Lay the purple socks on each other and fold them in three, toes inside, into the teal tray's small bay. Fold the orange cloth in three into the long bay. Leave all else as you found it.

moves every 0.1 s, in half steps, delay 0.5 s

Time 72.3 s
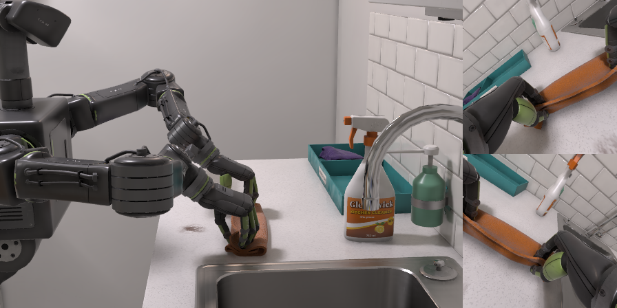C515 R504631559516598510599484501010t516527625i522551626m504553625r487549622l472549610e468574477 L505629603516598491401516500006t515470625i521448626m504449626r487452622l472451609e448568678

R512432499500498500500 L508430501500496500500
R522422501500496500500 L513424501500494500500e492456492
R530416502501494498500t499521493m500494497 L517418501498494499500
R530414500501492498500 L518414504499494497500
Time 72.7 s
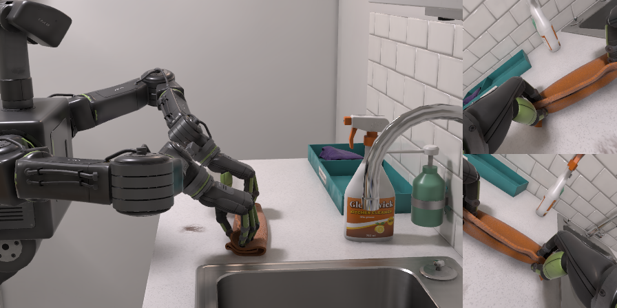C515 R505629559515598510599485501005t517532625i520553626m504552625r487548622l472549610e468573477 L506627603516598490401516500002t516467625i523449626m504449625r487453621l472451609e448567679

R530418500501492498500 L516416503501492498500
R525432502501494498500i498486495 L513432501
R517454501501496498500 L509454500500496500500
R508474501 L504474502
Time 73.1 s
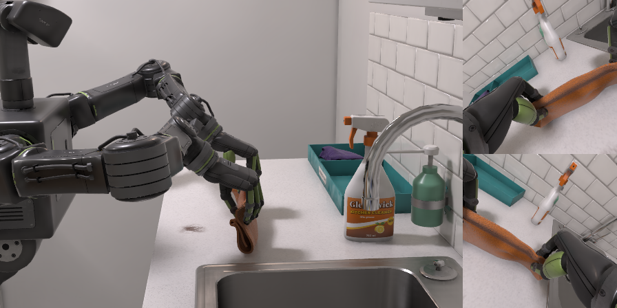C515 R508615559515598510599485502005t518532625i522552626m505552626r487548622l472549610e467566476 L508614603516598490401516497002t516466625i523449626m504449626r487453621l472451609e446560678

L500488500e499492497
R498496499 L497496501501500498500e498492499
hold
hold
